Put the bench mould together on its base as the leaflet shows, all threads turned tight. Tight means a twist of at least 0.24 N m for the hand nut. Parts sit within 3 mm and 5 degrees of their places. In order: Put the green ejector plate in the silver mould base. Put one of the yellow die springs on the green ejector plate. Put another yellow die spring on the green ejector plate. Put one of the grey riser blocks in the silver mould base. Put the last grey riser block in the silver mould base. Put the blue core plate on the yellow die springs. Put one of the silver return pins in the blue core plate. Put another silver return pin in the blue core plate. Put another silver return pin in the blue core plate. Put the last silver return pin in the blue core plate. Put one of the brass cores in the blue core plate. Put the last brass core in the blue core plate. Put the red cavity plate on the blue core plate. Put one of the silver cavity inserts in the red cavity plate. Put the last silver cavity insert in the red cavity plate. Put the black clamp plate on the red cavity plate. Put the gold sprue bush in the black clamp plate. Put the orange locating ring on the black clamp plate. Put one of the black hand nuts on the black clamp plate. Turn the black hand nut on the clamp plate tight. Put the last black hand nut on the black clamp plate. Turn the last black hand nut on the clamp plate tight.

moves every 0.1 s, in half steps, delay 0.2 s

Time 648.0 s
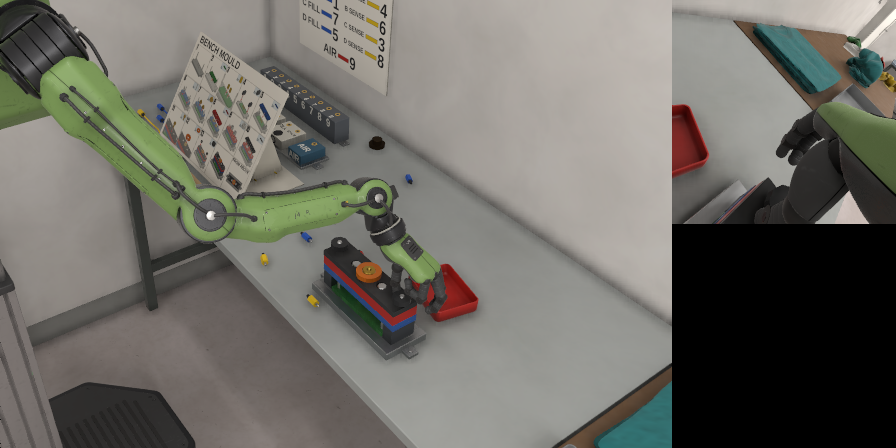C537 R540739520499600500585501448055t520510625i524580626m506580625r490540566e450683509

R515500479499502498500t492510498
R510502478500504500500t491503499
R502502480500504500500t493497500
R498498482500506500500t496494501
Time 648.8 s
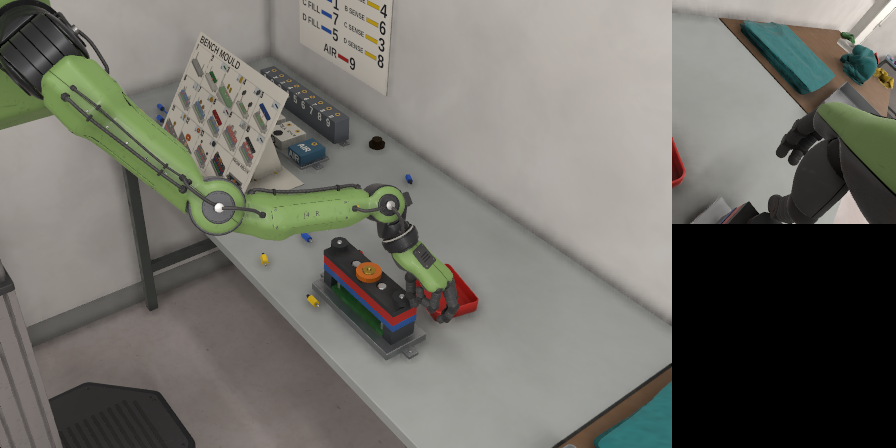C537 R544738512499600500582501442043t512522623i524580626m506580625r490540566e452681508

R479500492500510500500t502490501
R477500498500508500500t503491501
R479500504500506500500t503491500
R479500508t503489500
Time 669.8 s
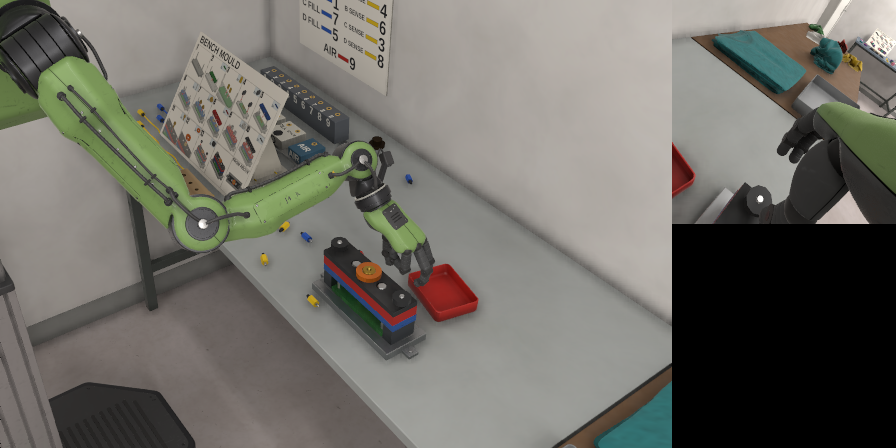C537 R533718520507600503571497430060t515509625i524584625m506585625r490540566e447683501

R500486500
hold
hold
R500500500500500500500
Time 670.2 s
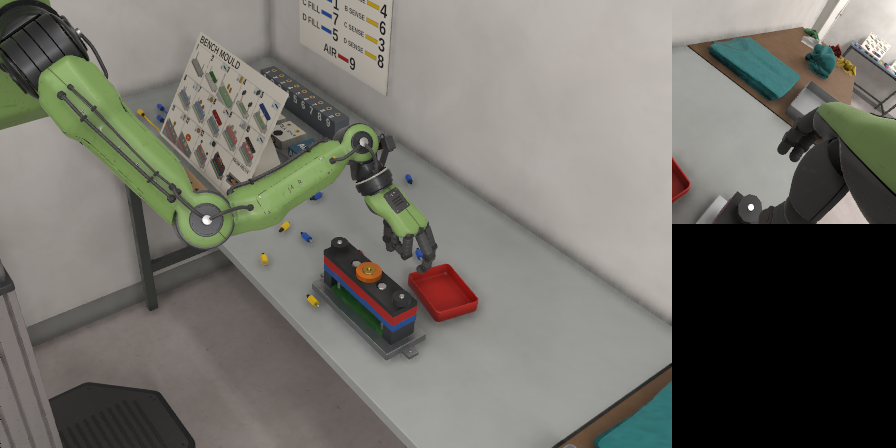C537 R533714520507600502571497430061t515509625i524584625m506585625r490540566e448682501

hold
hold
hold
hold
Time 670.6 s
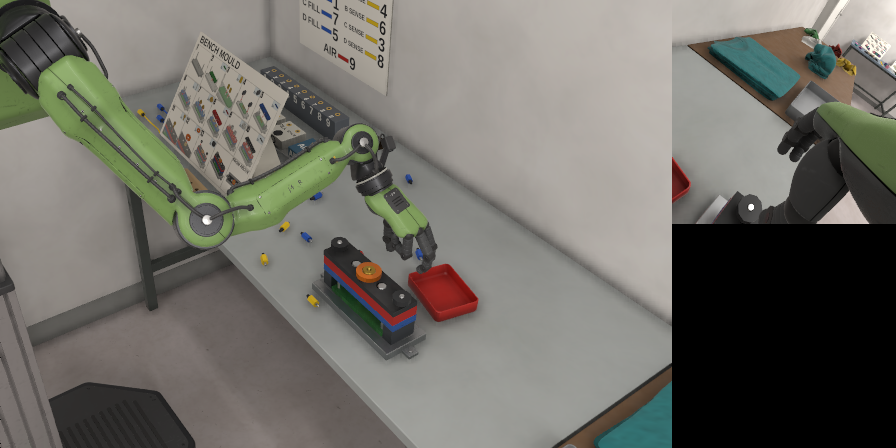C537 R533714520507600502571497430061t515509625i524584625m506585625r490540566e448682501

hold
hold
hold
hold
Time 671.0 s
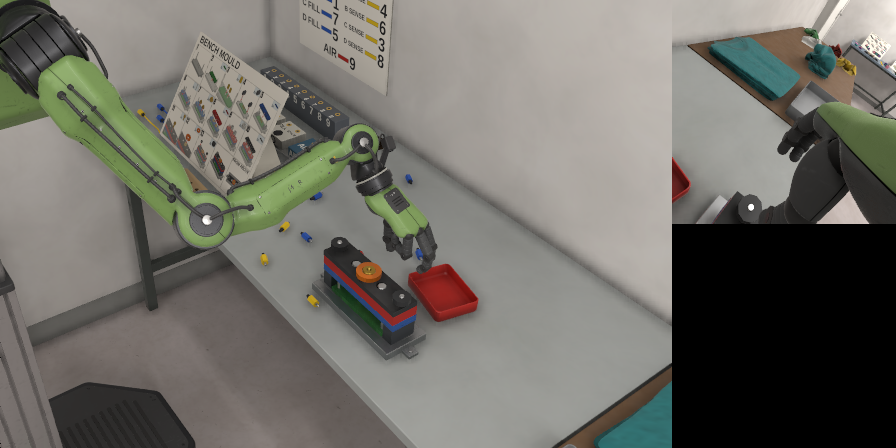C537 R534714520507600502571497430061t515509625i524584625m506585625r490540566e448682501

done
